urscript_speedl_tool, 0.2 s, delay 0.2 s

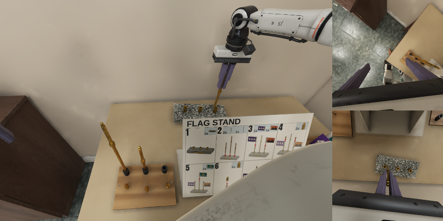R 247 385 528, 0 100 0, -100 0 3, 9. L -351 232 106, 0 100 1, 66 -1 75, 128. Base. Head -28 46. Camera 602, 0 72 69, 100 0 0

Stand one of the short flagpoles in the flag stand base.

speedl(in_tool([-0.014, -0.023, 0.011, 0.00, 0.00, 0.00]), a=5) # right
rq_move(255) # right
speedl(in_tool([0.000, 0.000, 0.000, 0.00, 0.00, 0.00]), a=5) # left
rq_move(0) # left
set_base([0.000, 0.000, 0.00])
set_head([0.00, 0.00])
